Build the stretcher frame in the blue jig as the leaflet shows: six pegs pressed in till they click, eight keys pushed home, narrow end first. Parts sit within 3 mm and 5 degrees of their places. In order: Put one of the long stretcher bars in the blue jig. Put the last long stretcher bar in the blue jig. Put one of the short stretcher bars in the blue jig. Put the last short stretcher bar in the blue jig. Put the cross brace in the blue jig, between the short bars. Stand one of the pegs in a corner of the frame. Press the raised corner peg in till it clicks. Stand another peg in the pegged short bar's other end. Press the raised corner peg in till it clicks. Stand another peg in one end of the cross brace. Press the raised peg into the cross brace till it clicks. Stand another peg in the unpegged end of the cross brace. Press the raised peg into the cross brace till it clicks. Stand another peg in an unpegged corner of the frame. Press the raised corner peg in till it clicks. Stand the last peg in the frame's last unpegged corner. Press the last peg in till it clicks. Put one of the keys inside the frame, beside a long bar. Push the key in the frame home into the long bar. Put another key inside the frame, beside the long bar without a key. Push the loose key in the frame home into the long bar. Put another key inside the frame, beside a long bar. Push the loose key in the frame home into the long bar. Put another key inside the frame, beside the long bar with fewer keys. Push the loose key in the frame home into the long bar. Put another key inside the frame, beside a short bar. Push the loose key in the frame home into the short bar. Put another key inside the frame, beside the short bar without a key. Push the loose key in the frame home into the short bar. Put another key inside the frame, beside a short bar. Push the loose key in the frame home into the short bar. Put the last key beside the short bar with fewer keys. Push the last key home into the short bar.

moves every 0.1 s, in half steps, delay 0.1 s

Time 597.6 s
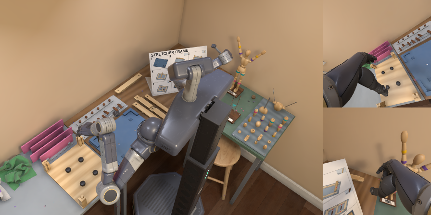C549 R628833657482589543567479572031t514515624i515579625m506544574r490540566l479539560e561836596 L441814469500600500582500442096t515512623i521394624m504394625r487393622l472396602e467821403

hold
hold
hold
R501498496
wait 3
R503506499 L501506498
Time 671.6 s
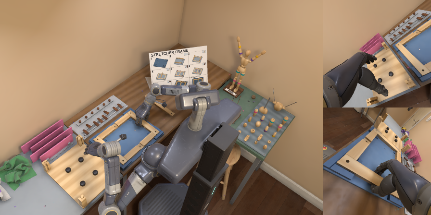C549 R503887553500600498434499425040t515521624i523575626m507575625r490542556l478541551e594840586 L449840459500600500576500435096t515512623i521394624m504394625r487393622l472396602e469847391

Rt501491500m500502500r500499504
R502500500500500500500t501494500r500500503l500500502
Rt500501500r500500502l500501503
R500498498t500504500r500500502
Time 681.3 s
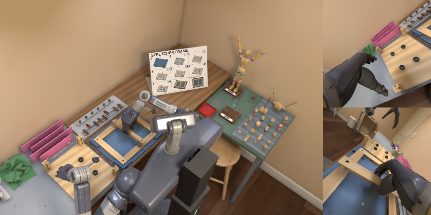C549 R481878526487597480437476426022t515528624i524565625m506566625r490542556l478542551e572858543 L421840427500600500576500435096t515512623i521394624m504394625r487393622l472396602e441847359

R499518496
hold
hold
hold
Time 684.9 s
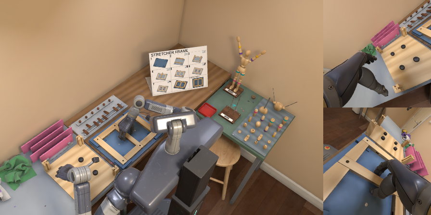C549 R480887526501600497434498425048t516513624i524577626m507577625r490540563l479539556e568856546 L421840427500600500576500435096t515512623i521394624m504394625r487393622l472396602e441847359

Rt499500501r500500502l500500502
R500498500
Rt499502500l500500501
R502498500t500503500l501500501
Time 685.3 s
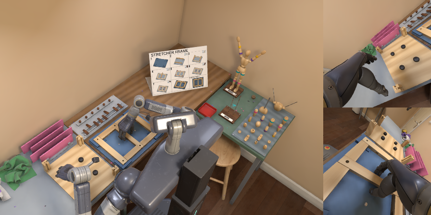C549 R480887526501600497434498425049t515513625i523577626m507577625r490540566l478540558e568856546 L421840427500600500576500435096t515512623i521394624m504394625r487393622l472396602e441847359

R502492499t500504500
R502484499
R502474499
R502468499
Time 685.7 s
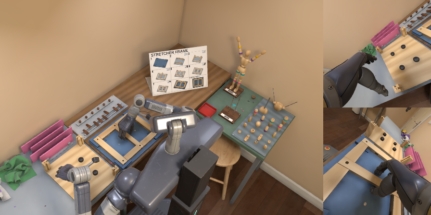C549 R480885526501600497434498425046t515516625i523577626m507577625r490540566l479540559e568855546 L421840427500600500576500435096t515512623i521394624m504394625r487393622l472396602e441847359

R480466505500510500500
R444468517502528500500
R413476526502542500500e446472519
R395488531500550500500e434472516
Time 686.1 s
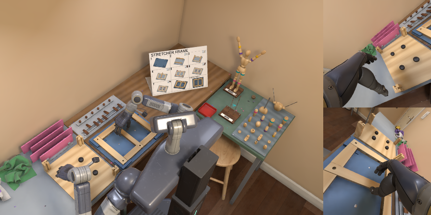C549 R472878529500600498424499435045t515516625i523577626m507577625r490540566l479540559e563852549 L422840427500600500576500435096t515512623i521394624m504394625r487393622l472396602e441847359

R384496535502554500500e425474510
R382500536502554500500e419474502
R382500536502554500500e414472497
R382500536503554503500e410472490
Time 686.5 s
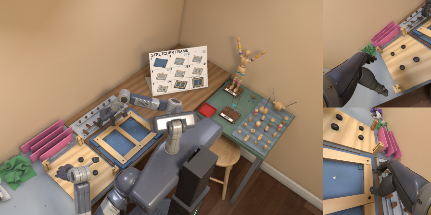C549 R449877536501600498406500465045t515516625i523577626m507577625r490540566l479540559e547845551 L421840427500600500576500435096t515512623i521394624m504394625r487393622l472396602e441847359

R382498536503554503500e405468482
R384498537504554501500e398462470
R388500536504552501500e395460459
R395500533502548500500e396456447
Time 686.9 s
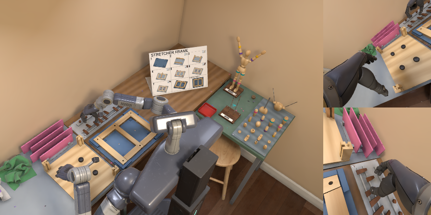C549 R420877545501600499400501509045t515516625i523577626m507577625r490540566l479540559e526838547 L421840427500600500576500435096t515512623i521394624m504394625r487393622l472396602e441847358

R421506526502538500500
R460516513503520503500
R488518507503508503500
R501510504
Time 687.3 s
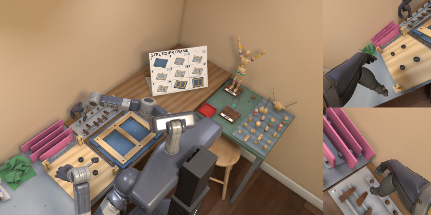C549 R405879549500600500405500531045t515517625i523577626m507577625r490540566l479540559e509831538 L421840426500600500576500435096t515512623i521394624m504394625r487393622l472396602e441847358

hold
R504500501500500500500
R502500500
hold
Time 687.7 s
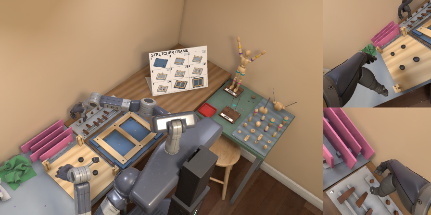C549 R405880550500600500405500532045t515517625i523577626m507577625r490540566l479540559e509832537 L421840427500600500576500435096t515512623i521394624m504394625r487393622l472396602e441847358

hold
hold
R504498499
R506498500
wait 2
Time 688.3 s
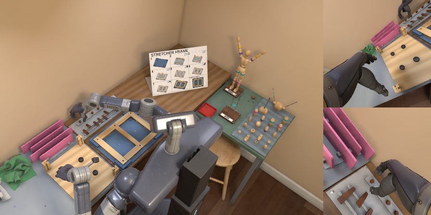C549 R405880549500600500405500532045t515517625i523577626m507577625r490540566l479540559e509832537 L421840427500600500576500435096t515512623i521394624m504394625r487393622l472396602e441847358

hold
Rt500509500i500494500m500492501
R502502500t500511500m500490501
R502514500t500505500i500494500m500495500
R502524499t500504500i500494500m500496500
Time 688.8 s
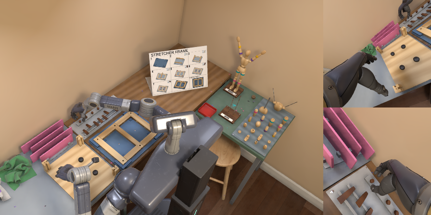C549 R405881550500600500405500532031t515525625i523571626m507569626r490540566l479540559e509832537 L421840427500600500576500435096t515512623i521394624m504394625r487393622l472396602e441847358

R502522499t500504499i500497500m500497499
R502514500t501512497i500495499m499493498r500500498l500500499
Rt500501500i500499500m500499500r499500500l500499500
R504500499r499500500
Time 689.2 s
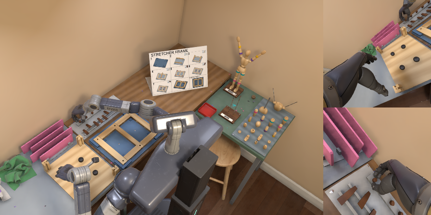C549 R405885550500600500405500532018t516532623i523566625m506564624r490540565l479540559e509834536 L421840427500600500576500435096t515512623i521394624m504394625r487393622l472396602e441847358

Rr500500501
Rt500498500m500501500
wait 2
Rt500504500i500496500m500496500
R500500498t500505500i500494500m500495500
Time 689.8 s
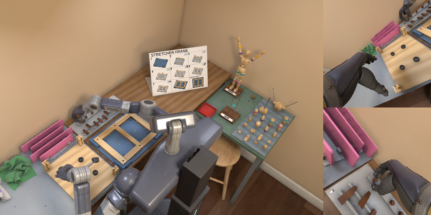C549 R405885549500600500405500532024t515528624i523567626m507566625r490540566l479539559e509834537 L421840427500600500576500435096t515512623i521394624m504394625r487393622l472396602e441847358

Rt500505500i500494500m500495500
Rt500504500i500494500m500495500
R504498501t500504500i500494500m500495500
Rt500504500i500494500m500495500
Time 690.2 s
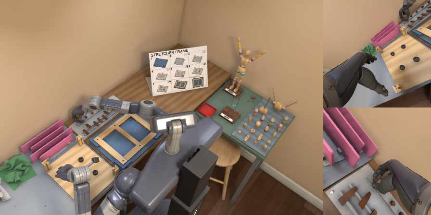C549 R405886549500600500405500532012t515533624i523560626m507561625r490540566l479539559e508834536 L421840427500600500576500435096t515512623i521394624m504394625r487393622l472396602e441847358

Rt500499500i500493500m500499500
Rt500503499i500498499m500498499
R502492499t500508498i499497498m500497498r500500499
R504484501t501511497m499496498r500500497l501500497
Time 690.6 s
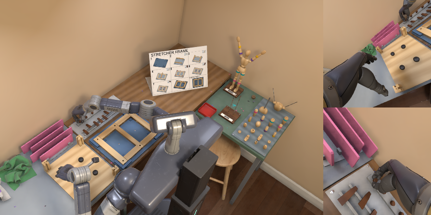C549 R405885549500600500405500532008t515533625i524555626m507558626r490540566l479539559e509834536 L421840427500600500576500435096t515512623i521394624m504394625r487393622l472396602e441847358

R504476501
R507468496500498500500i499496498m500495498r500500497
R526460478500490500500m500495498r500500497l501500497
R548456458500482500500i499496499r500500497
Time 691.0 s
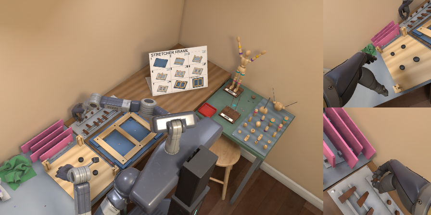C549 R406880548500600500405500530006t515535624i524555625m506558625r490540563l479539556e509833537 L421840427500600500576500435096t515512623i521394624m504394625r487393622l472396602e441847358

R569470439500476500500e560510542
R583488426500472500500t501510497i499495499m500494498r500500497l500501498e566518539
R590500420498472500500t501511497i499494498e566526531
R589500417498472500500m500493497r500501497l500501498
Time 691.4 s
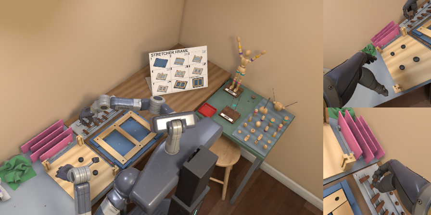C549 R421875534499600501401499512006t515535624i524555626m506558626r490539559l479539553e522835546 L421840427500600500576500435096t515512623i521394624m504394625r487393622l472396602e441847358

R589500417499470498500
R588502419499470498500l500501499
R588500419499472498500t501512496r499501499e551520511
R589500417499472498500e545514509
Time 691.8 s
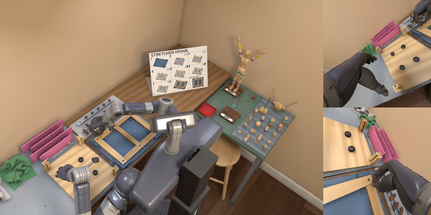C549 R440875517499600501400499491006t515535624i524555625m507558626r491540557l479541552e535842550 L421840427500600500576500435096t515512623i521394624m504394625r487393622l472396602e441847359

R589502417499472498500e540516504
R589502417498472500500r500502499l500501499e537518501
R588500419500470500500e533516500
R588500421500470498500e525512498
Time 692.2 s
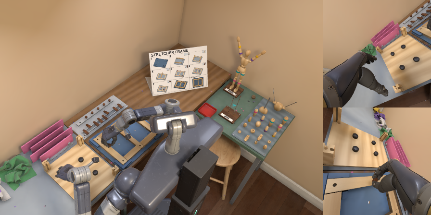C549 R459875499499600500405499470006t515535624i524555625m507558626r490542556l478541551e544845551 L421840427500600500576500435096t515512623i521394624m504394625r487393622l472396602e441847359

R581500425499474498500e519510499
R570500435498478500500e513510497
R548504456500484500500
R527506476500492498500t500510497i499496498m499494497
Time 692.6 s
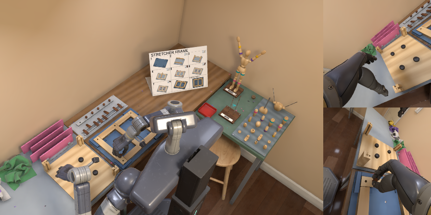C549 R474875485499600500411499454006t515535624i524555625m507558626r490543556l478542551e549848550 L421840427500600500576500435096t515512623i521394624m504394625r487393622l472396602e441847359

R511504490t500508498i499497499
Rm500495498
R502500499498500500500m500495498
Rt500509497l500500501
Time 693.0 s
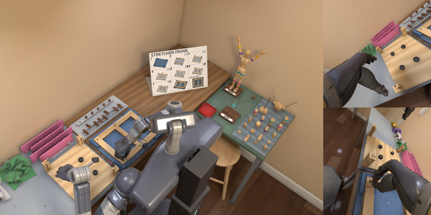C549 R477876482500600501413500451006t515535625i524555626m506558625r490543556l478542551e549849550 L421840427500600500576500435096t515512623i521394624m504394625r487393622l472396602e441847359

R502500500
R502510500503500503500
R503520497505500505500
R505518497503500505500
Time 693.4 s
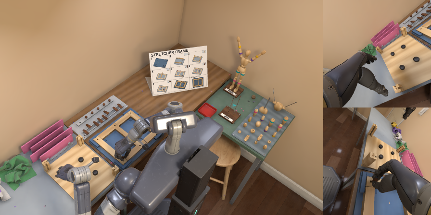C549 R477877482499600501413500451006t515535624i524555626m506558626r490543556l478542551e550849550 L421840427500600500576500435096t515512623i521394624m504394625r487393622l472396602e441847359

R504514499
R502512500t500510497i499496498m500494497l500500499
R500510500502500500500
R502506500
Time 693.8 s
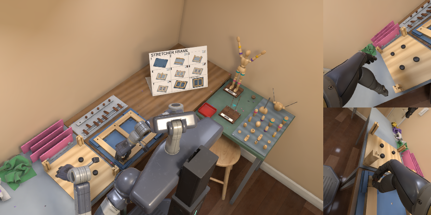C549 R477881481497600502413499451006t515535624i524555625m506558625r490543556l478542551e552852549 L421840427500600500576500435096t515512623i521394624m504394625r487393622l472396602e441847359

Rt500511497i499496499
Rt501512496
hold
Rt500509497m500495498
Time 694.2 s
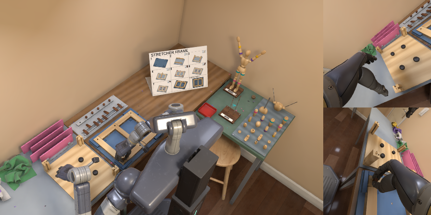C549 R477881481497600503413499451006t515535624i524555625m507558625r490543556l478542551e552852549 L421840427500600500576500435096t515512623i521394624m504394625r487393622l472396602e441847359

Rt500503499i500499499m500498499
Rt500499500i500501500m500501500
Rt500498500i500502500m500502500
Rt500497500i500504500m500503500
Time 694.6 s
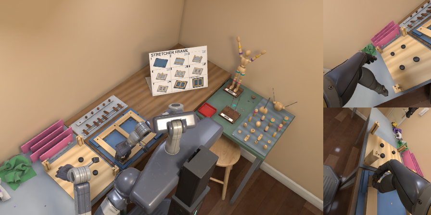C549 R477881481497600503413499451008t515534624i524555625m507559625r490543556l478542551e552852549 L421840427500600500576500435096t515512623i521394624m504394625r487393622l472396602e441847359

Rt500496500i500504500m500504500
Rt500493500i500510500m500507500r500499502l501498504
Rt500495500i500508500m500505500r500498506l500499503
Rr500499505l501498506
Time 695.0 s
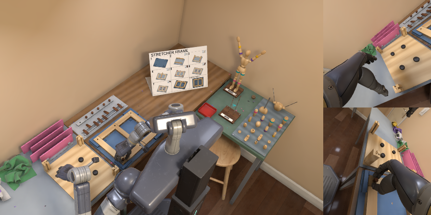C549 R477881482497600503413499451021t515528624i524563625m507565625r490542557l478541552e552852549 L421840427500600500576500435096t515512623i521394624m504394625r487393622l472396602e441847359

Rr500499503l500499503
R502496499r500500502l500500502
R502482499r500500502l500500502
R503470503r500500502
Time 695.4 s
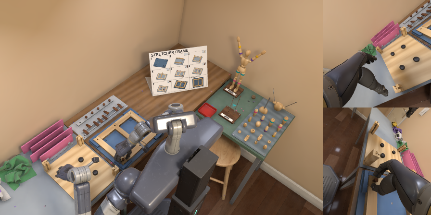C549 R477881481497600503413499451025t515527624i524567625m507567625r490541562l478539556e552852549 L421840427500600500576500435096t515512623i521394624m504394625r487393622l472396602e441847359

R509478513497500497500r500500502
R515494522495500497500r500500502l501500502
R515504522497500497500r500500502
R511510515497500497500
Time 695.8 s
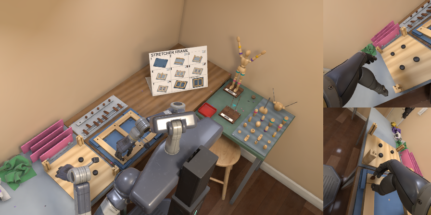C549 R479877485499600501413499451025t515527624i524567625m507567625r490541565l478539559e554850550 L421840427500600500576500435096t515512623i521394624m504394625r487393622l472396602e441847359

R506514508r500499501
R503518503e509500498
R502518500
R502520500i500501501
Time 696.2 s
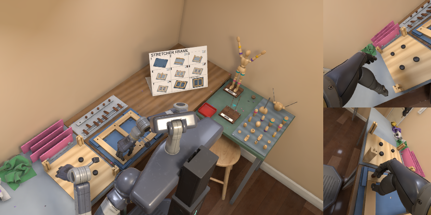C549 R480879486500600499413499451024t515527624i524566625m507567625r490540566l479539559e558851550 L421840427500600500576500435096t515512623i521394624m504394625r487393622l472396602e441847359

R502526500
R503528503
R503522503i501503502
Ri501505502
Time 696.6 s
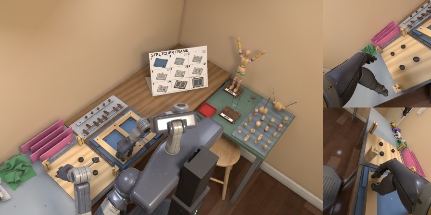C549 R480881485498600498413498451023t515527624i523563624m507567625r490540566l479539559e559852549 L422840426500600500576500435096t515512623i521394624m504394625r487393622l472396602e441847359

hold
Ri501506502
R505518503i501507503
R505508503i501508503
R505498505
R500488508i501507502
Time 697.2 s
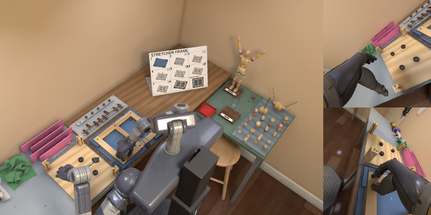C549 R480881485498600498413498451023t515527624i523564625m507567625r490540566l479539559e559852549 L422840427500600500576500435096t515512623i521394624m504394625r487393622l472396602e441847359

R488480516502506499500
R464482538502514499500i500498499
R440492567502522500500i499496498
R425498586500528500500i499496498e480484507
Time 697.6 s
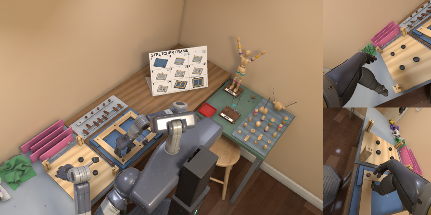C549 R476877491500600500410500456027t515527624i524571627m507567625r490540566l479539559e556849550 L421840427500600500576500435096t515512623i521394624m504394625r487393622l472396602e441847359

R417498593500532500500e471482507
R415498594501532502500e464484503
R417500595501532502500e462482503
R417500593502532500500
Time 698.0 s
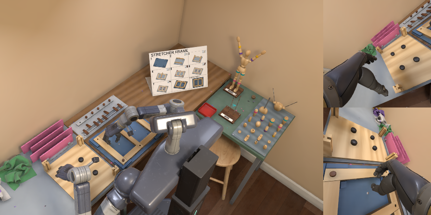C549 R458877511500600500403500477025t515527624i523566625m507567625r490540566l479539559e550846552 L421840427500600500576500435096t515512623i521394624m504394625r487393622l472396602e441847359

R415498594502530500500
R415498594501530502500
R417500595501532502500e442476492
R417500595501532502500e435472488
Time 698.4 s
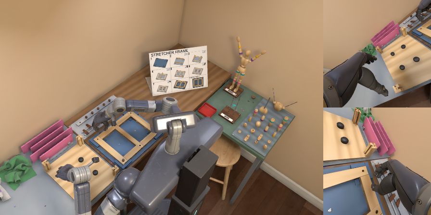C549 R439877531501600500400501500025t515527624i523566625m507567625r490540566l479539559e539842551 L421840427500600500576500435096t515512623i521394624m504394625r487393622l472396602e441847359

R417498595501532502500e428468482
R420498587501530502500e426468475
R429500577501526502500
R456512551502518500500
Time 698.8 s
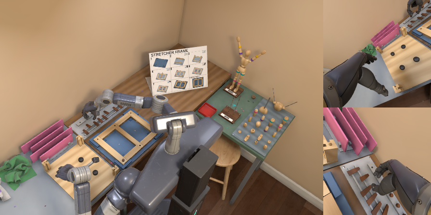C549 R420877552501600499403501524025t515527624i523566625m507567625r490540566l479539559e523835547 L421840427500600500576500435096t515512623i521394624m504394625r487393622l472396602e441847358

R482520522
R496512507503502503500
hold
R504500501
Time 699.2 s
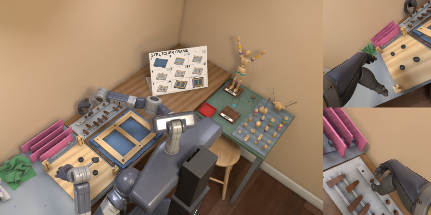C549 R413880559501600500405501532025t515527624i523566625m507567625r490540566l479539559e516833543 L421840427500600500576500435096t515512623i521394624m504394625r487393622l472396602e441847358

hold
hold
hold
R502512499
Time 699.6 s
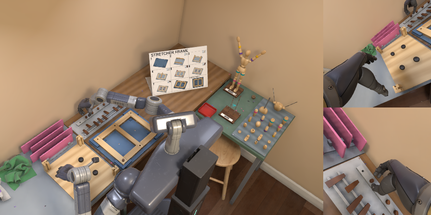C549 R413880559500600500405500532025t515527624i523566625m507567625r490540566l479539559e517834543 L421840427500600500576500435096t515512623i521394624m504394625r487393622l472396602e441847358

R501526496498500500500
R501524496
R502514499
R502506499
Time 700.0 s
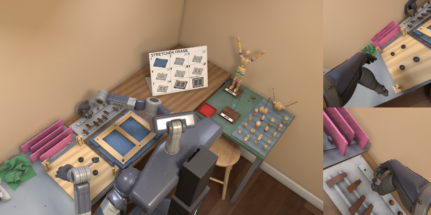C549 R413884559500600499405500532025t515527624i523566625m507567625r490540566l479539559e516835542 L421840427500600500576500435096t515512623i521394624m504394625r487393622l472396602e441847358

hold
hold
R502500500t500504500i500497500m500496500
Ri500496500m500495500
R504500501t500504500i500496500m500495500
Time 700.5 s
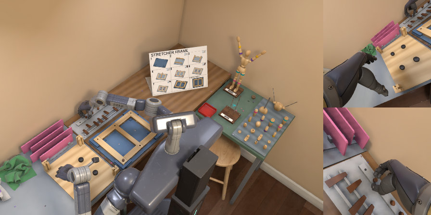C549 R413886559500600500405500532021t515528624i523565625m507565625r490540566l479539559e516836542 L421840427500600500576500435096t515512623i521394624m504394625r487393622l472396602e441847358

Rt500504500i500496500m500495500
Rt500504500i500496500m500495500
Rt500504500i500496500m500495500
R502498499t500504500i500495500m500495500
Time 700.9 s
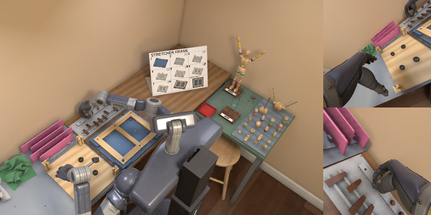C549 R413886559500600500405500532011t515533624i523560625m507558625r490540566l479539559e516836542 L421840427500600500576500435096t515512623i521394624m504394625r487393622l472396602e441847358

R502496499t500499500i500495500m500499500
R502492499t500501500i500499500m499498500
R502486500t500507498i500499499m499497498r500500499
R502476500t501511497i499498499m499495498r500500497l500500497
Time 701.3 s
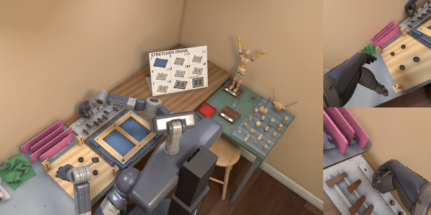C549 R413885559500600500405500532010t515532625i524557626m507557626r490540566l479539559e516836542 L421840427500600500576500435096t515512623i521394624m504394625r487393622l472396602e441847358

R505466495
R520458470i499494498m500497499r500500497l501500497e516486517
R535458443i499493497r500500497l501501498e531490524
R550472418i499492497r500500497l501501498
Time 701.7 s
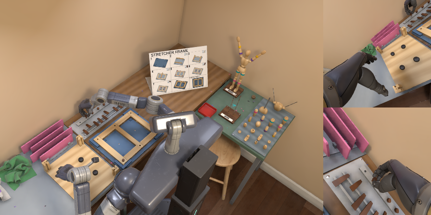C549 R416877554500600500405500532005t515536624i524559626m506554625r490540563l479539556e518833544 L421840427500600500576500435096t515512623i521394624m504394625r487393622l472396602e441847358

R557488403t501509497r500500497l500500498
R559498395t501510497i498492498m500497499r500500497l500500498e531518510
R559500395i498492497l500500498e521514505
R555500403i497491497r500501498l500501498e512514501
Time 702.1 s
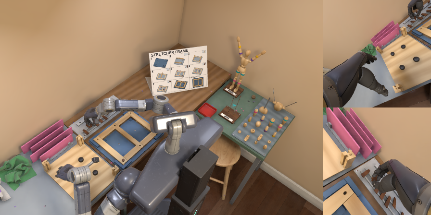C549 R428875533499600500405499532004t515537624i525559626m506554625r490540559l479540554e527836548 L421840427500600500576500435096t515512623i521394624m504394625r487393622l472396602e441847358

R548502415l500501498e504512499
R535504443i498492497r500501498
R520506470
R509504488
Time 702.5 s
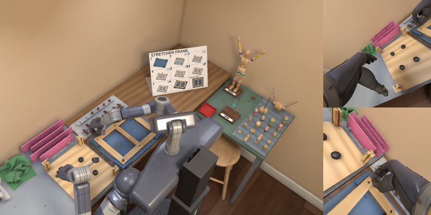C549 R436875518500600500405500532004t515536624i524559626m506553625r490541557l478541551e529839549 L421840427500600500576500435096t515512623i521394624m504394625r487393622l472396602e441847359

Ri498491497m500499499r499502499l500501499
hold
hold
R503510503492500506500t501507498i498493497m501500500
